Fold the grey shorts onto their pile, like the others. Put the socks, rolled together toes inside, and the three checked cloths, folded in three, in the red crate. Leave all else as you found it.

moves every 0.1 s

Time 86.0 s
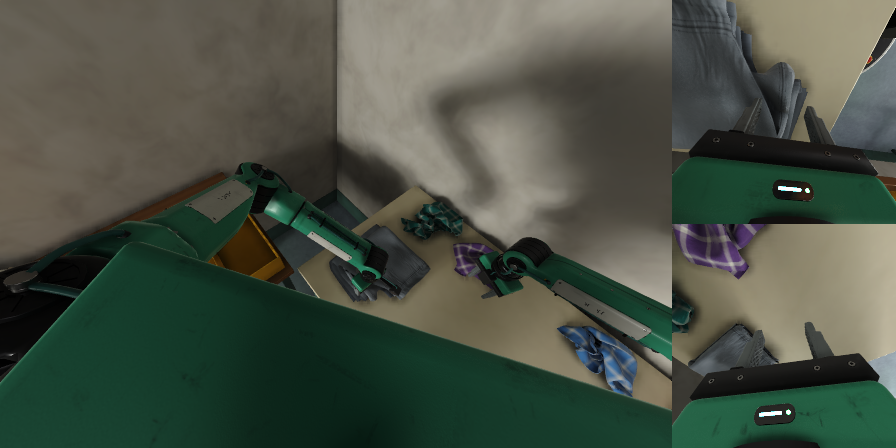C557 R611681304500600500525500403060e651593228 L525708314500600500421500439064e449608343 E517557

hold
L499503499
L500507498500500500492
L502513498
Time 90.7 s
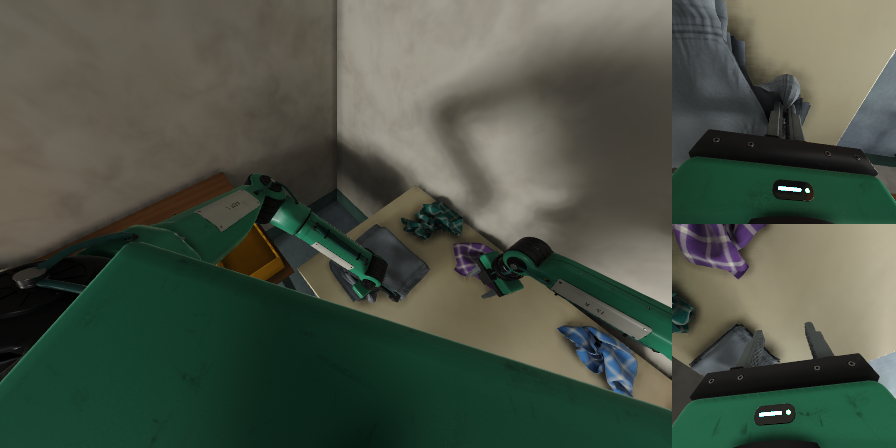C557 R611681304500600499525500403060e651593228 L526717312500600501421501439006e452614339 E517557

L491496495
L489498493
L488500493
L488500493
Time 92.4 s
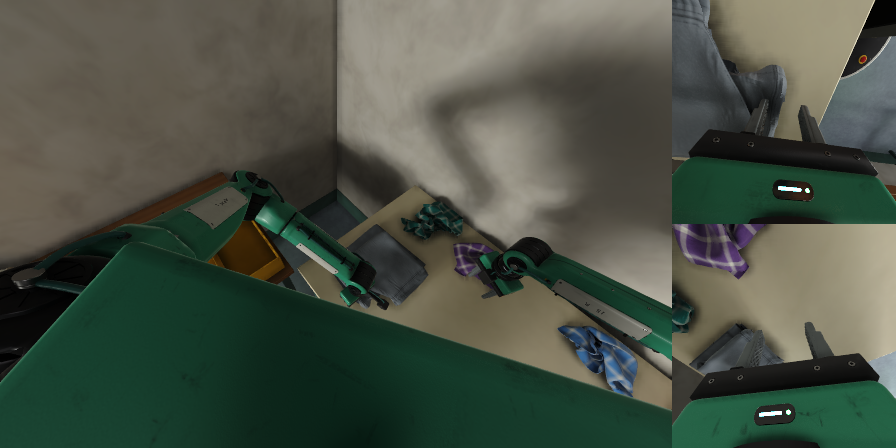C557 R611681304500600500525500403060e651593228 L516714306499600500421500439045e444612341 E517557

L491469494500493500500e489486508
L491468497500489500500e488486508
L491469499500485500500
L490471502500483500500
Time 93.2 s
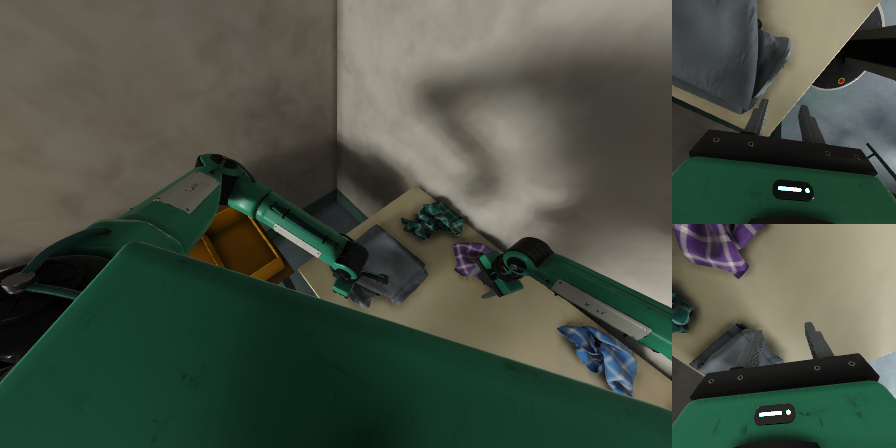C557 R611681304500600500525500403060e652593228 L508687308500600500455500411045e429603345 E517557

L490480509500487500500
L492485507500491500500
L494491505500494500500
L497496502
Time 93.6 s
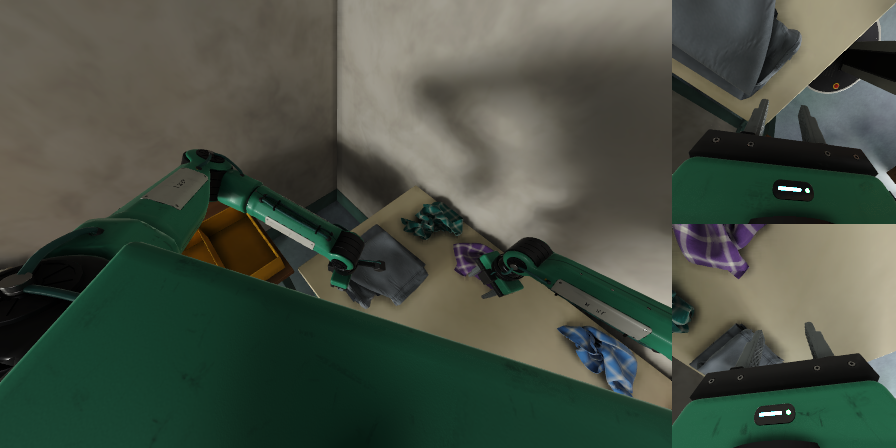C557 R611681304500600500525500403060e652593228 L505682311500600500466500406045e424601346 E517557

hold
hold
hold
hold
L502500502500502500503
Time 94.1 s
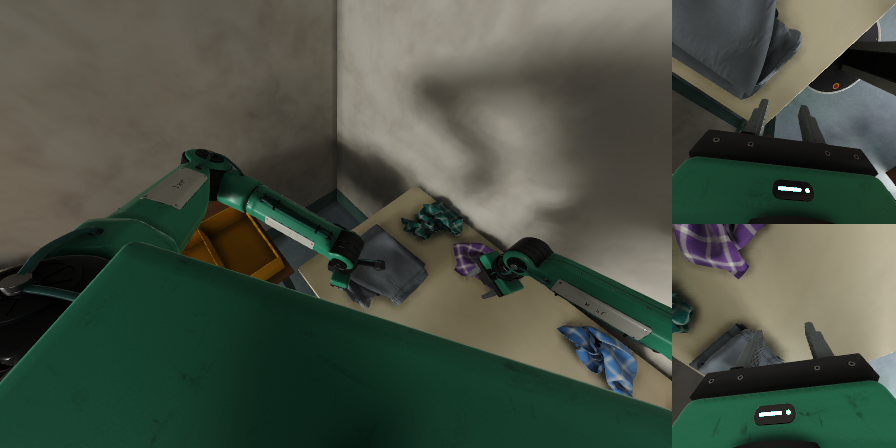C557 R611681304500600500525500403060e652593228 L505681311500600500466500406046e423600346 E517557

L505501506500504500511
L511502512500507500500e512493505
L516504518500510500511
L520507522500512499500
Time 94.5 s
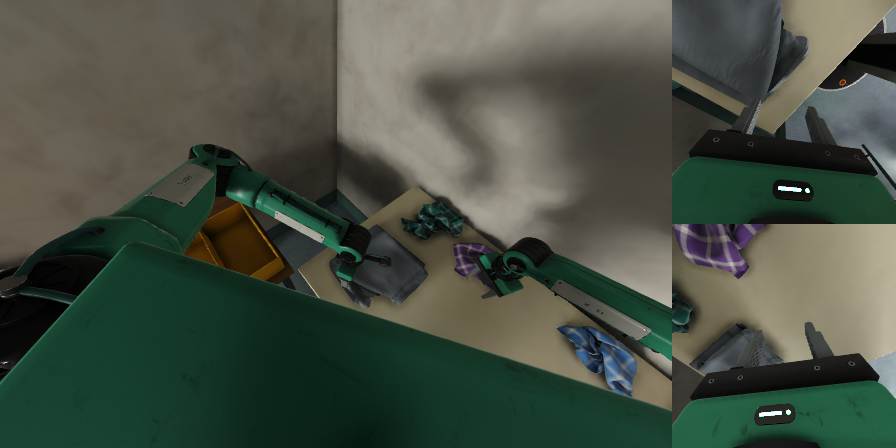C557 R611681304500600500525500403060e651593228 L511683317499600500455500411067e428598348 E517557

L522510523500514499511
L522511524500515500500
L521513523501515500510
L520515522501515499500
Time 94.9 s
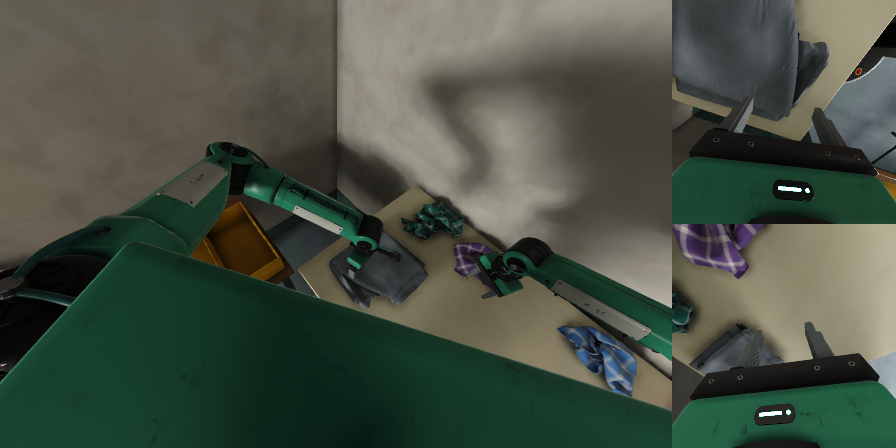C557 R611681304500600500525500403060e651593228 L521689328499600500436500423088e437598348 E517557

L518516520500514499511
L517516519500514499500
L517517519500514500500e524503498
L518520519501509500500e525506496
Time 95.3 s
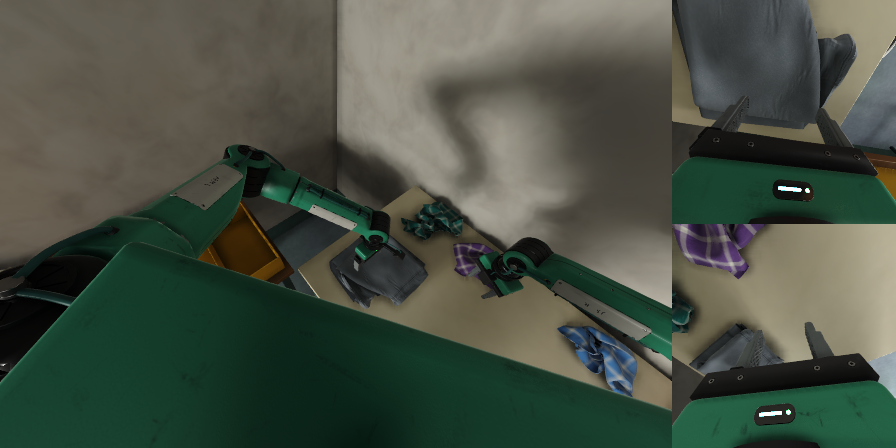C557 R611681304500600500525500403060e651593228 L529697336499600500422499437099e446599348 E517557

L519521519501504499500e524510493
L515525516
L512527513
L506527507
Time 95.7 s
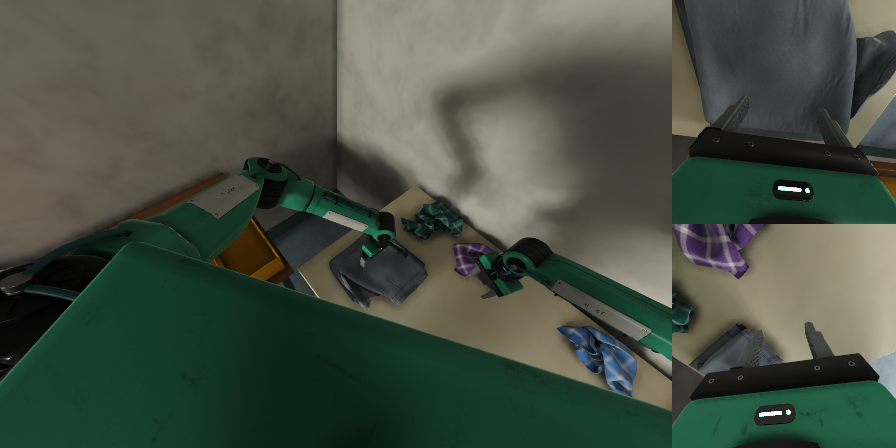C557 R611681304500600500525500403060e651593228 L536708343500600500421500439099e455605344 E517557

L502523503
L499517500
L498511499
hold
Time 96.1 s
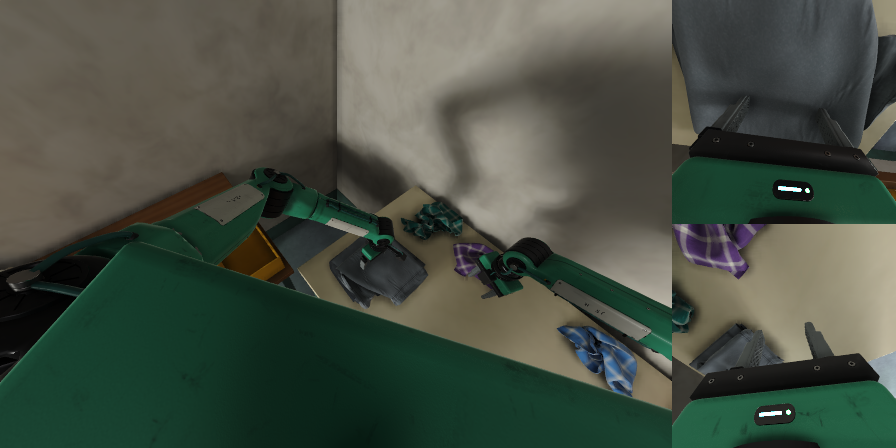C557 R611681304500600500525500403060e651593228 L536715344500600500421500439099e458610340 E517557

hold
hold
L499499499
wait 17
L499503499
L499507499
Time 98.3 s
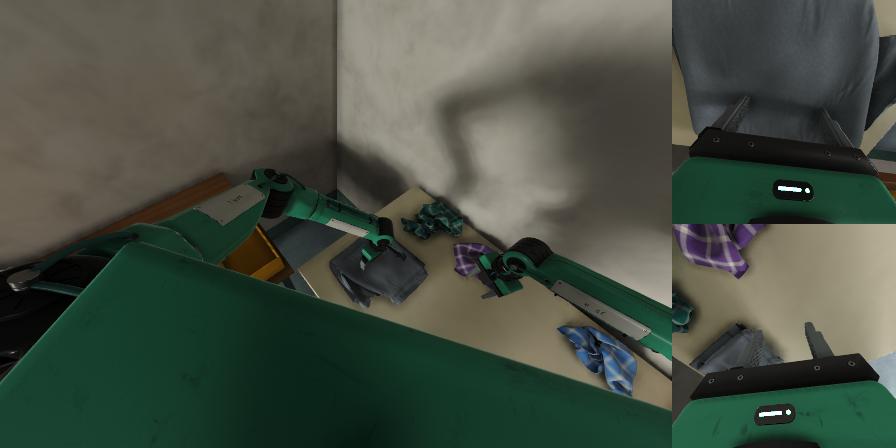C557 R611681304500600500525500403060e651593228 L536716343500600500421500439099e458610340 E517557

L499505499
hold
hold
hold
L499501500
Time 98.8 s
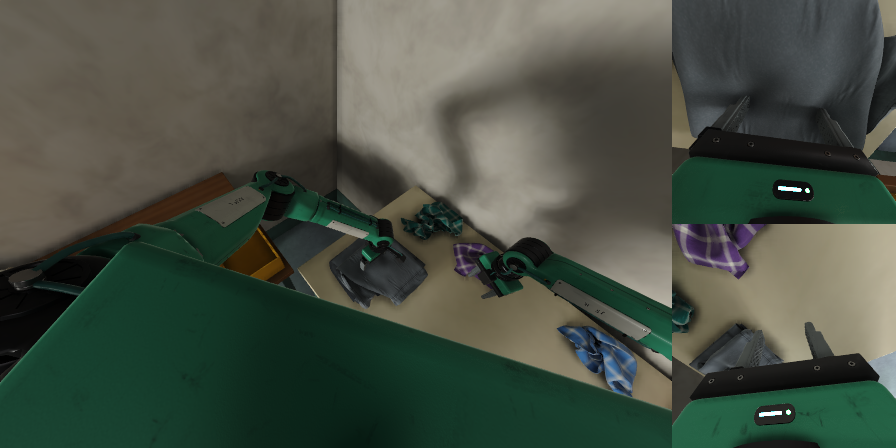C557 R611681304500600500525500403060e651593228 L537717343500600500421500439099e459611339 E517557

L499502500
L498501500
L498500502
L497500504
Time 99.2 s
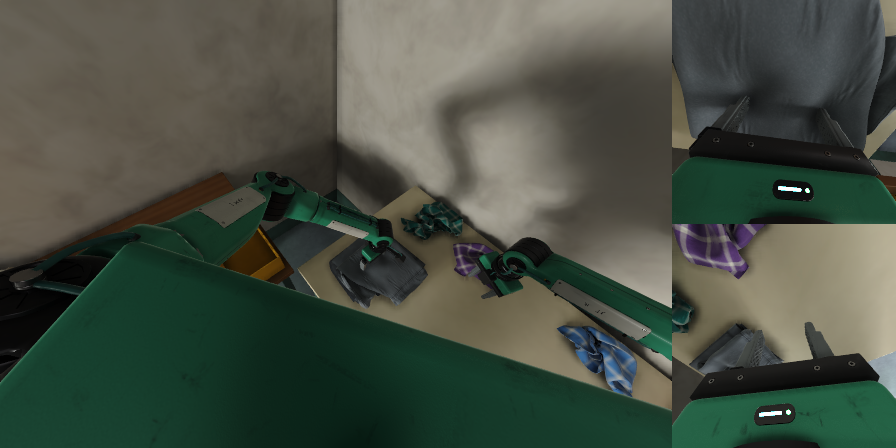C557 R611681304500600500525500403060e651593228 L536717344500600500421500439099e459611339 E517557

L496500507
L495500510
L494500511
L495500510
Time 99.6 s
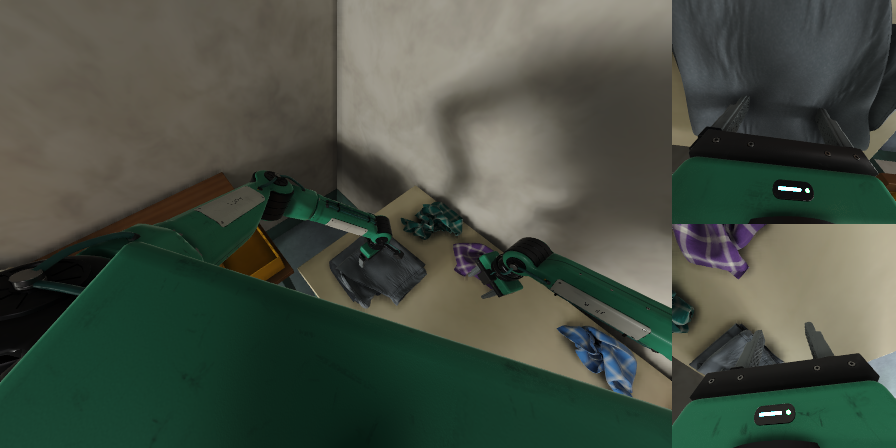C557 R611681304500600500525500403060e651593228 L535717347500600500421500439099e458611340 E517557

L496500507
L497500504
hold
hold
hold
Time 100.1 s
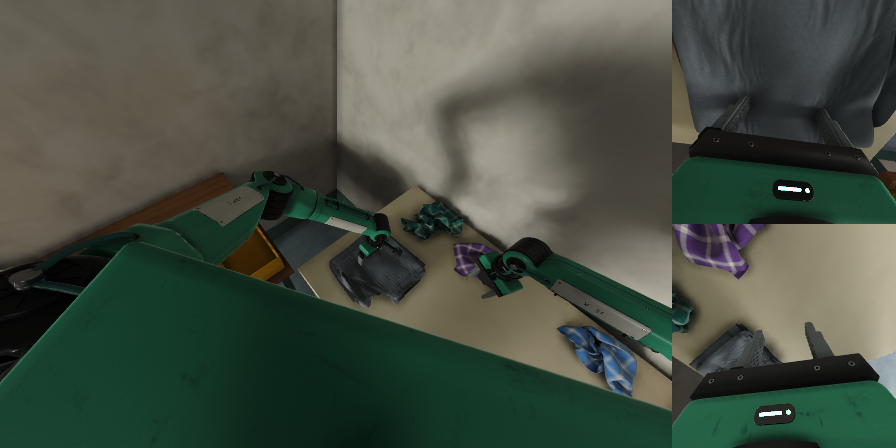C557 R611681305500600500525500403060e651593228 L535717349500600500421500439099e457611340 E517557

L498500499
L499500497
L501501494e506499500
L502500490
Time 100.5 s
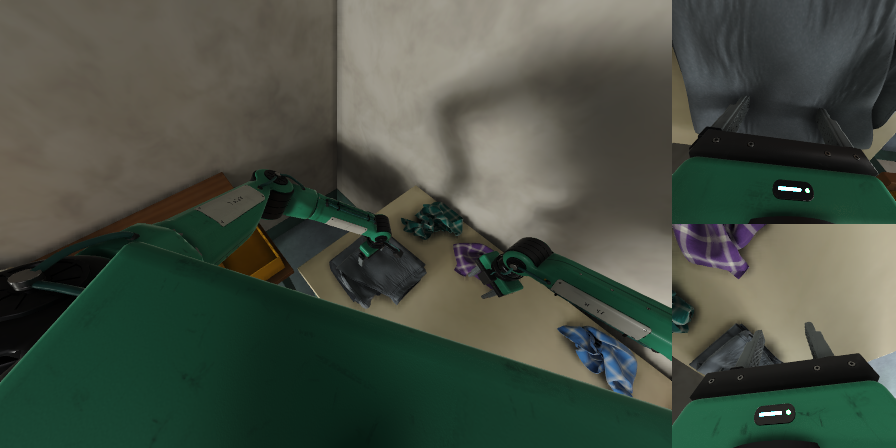C557 R611681304500600500525500403060e651593228 L535717348500600500421500439099e458611340 E517557

L503500488
L503500488
L502500490
L501500492
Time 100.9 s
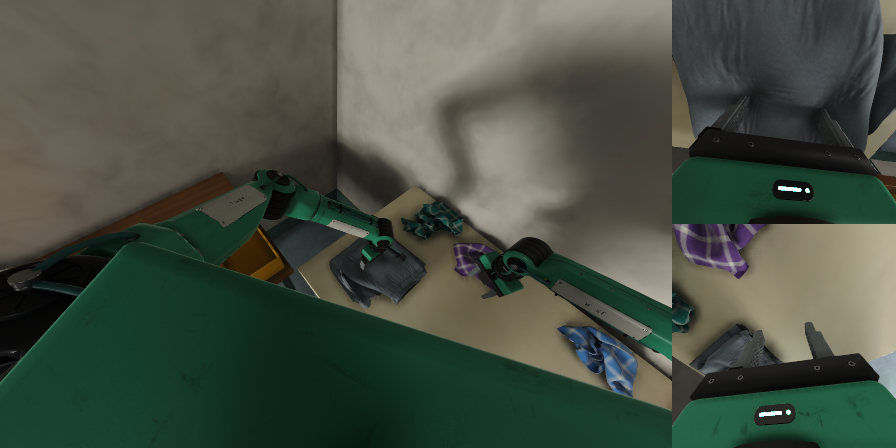C557 R611681304500600500525500403060e651593228 L537717344500600501421500439099e459611340 E517557

hold
hold
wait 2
L499497498
L499492498
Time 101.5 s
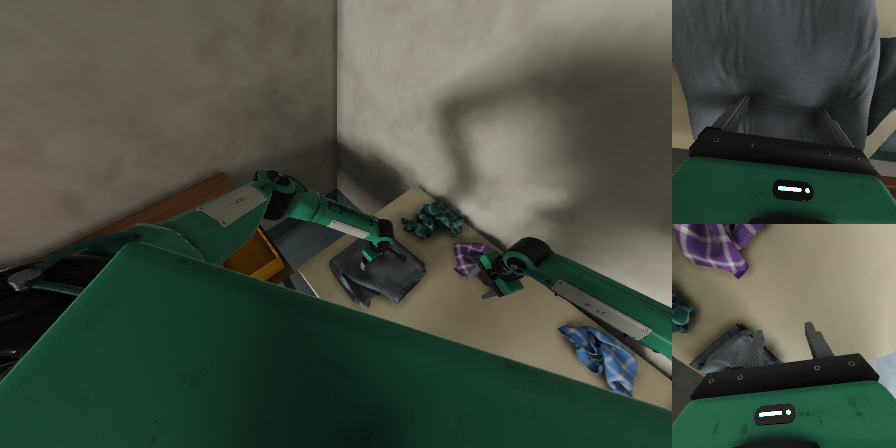C557 R611681304500600500525500403060e651593228 L537717343500600500421500439099e459611339 E517557

L498483499
L498476500
L499474500
L499478500500499500500
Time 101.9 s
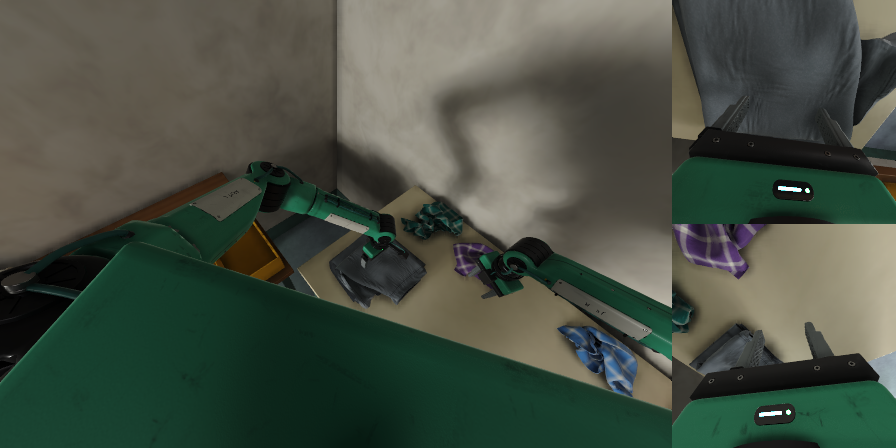C557 R611681304500600500525500403060e651593228 L537708343500600500421500439099e456606343 E517557

L499486500499493500500
L499494499498486500497
L499499499498483501500e501502498
L498499500498483501500
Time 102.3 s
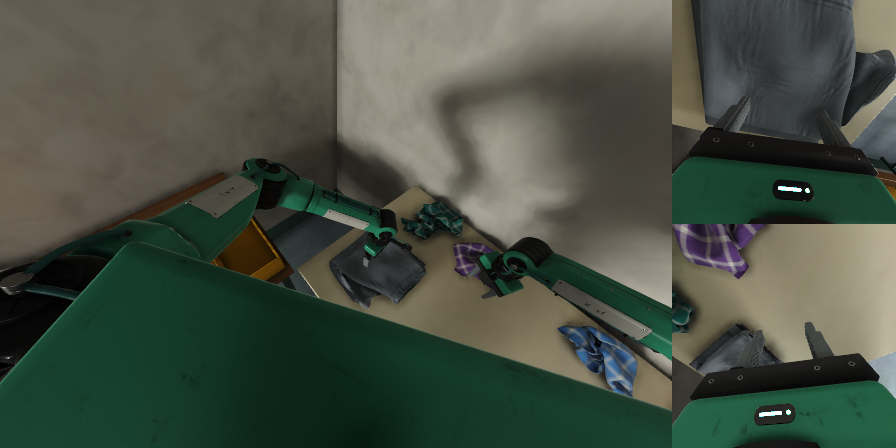C557 R611681304500600500525500403060e651593228 L537705343500600498432499426096e455605343 E517557

L498498501498483500500
L498498501498483500500
L498498501499483500500
L498498501499483500496
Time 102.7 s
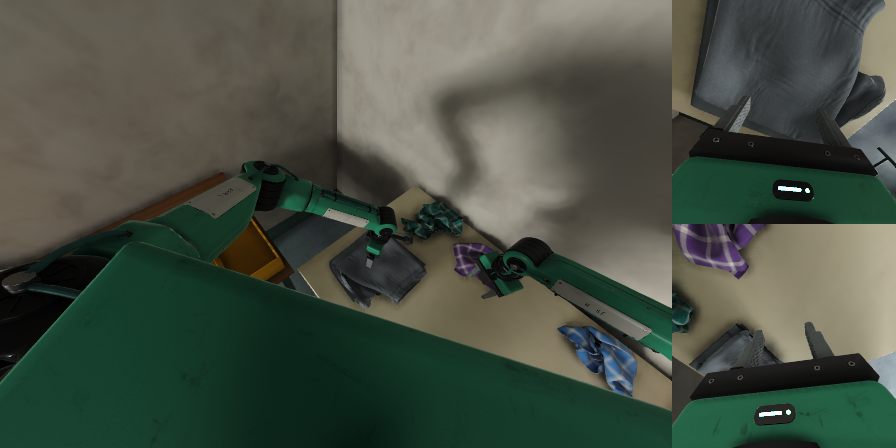C557 R611681304500600500525500403060e651593228 L536704344500600496454496412096e454607343 E517557

L497499501498483500500
L497499502498483500500e498502499
L497499502498483500500
L497498503498483500496
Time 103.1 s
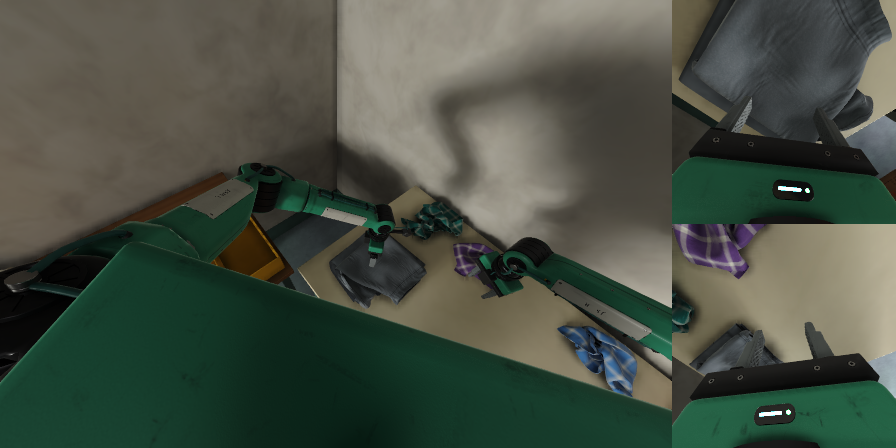C557 R611681304500600500525500403060e651593228 L536704345501600493478494403092e452608342 E517557

L497499503498482500500
L497499504499482500500
L496499503499483501500
L496499503498483501497
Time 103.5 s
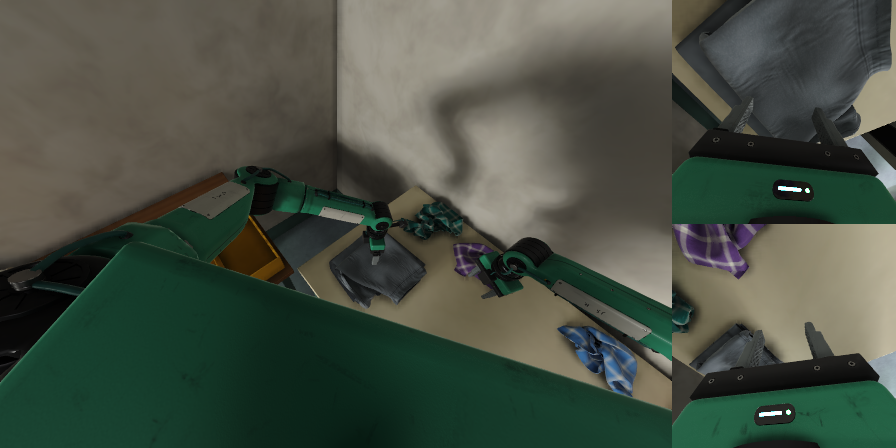C557 R611681304500600500525500403060e651593228 L535704347503600491504491400088e449610342 E517557

L496499504498483500500e497501500
L496499504498483500500
L496498505498483500500
L495499505498483500497
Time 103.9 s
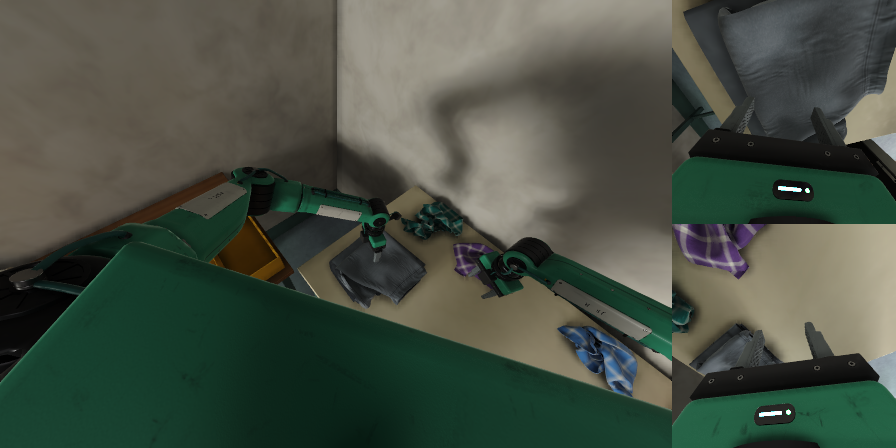C557 R611681304500600500525500403060e651593228 L534704349505599489530488405085e447610342 E517557

L494499505499483500500
L494499505499483500500
L495499505498483500500
L495500505498484500500
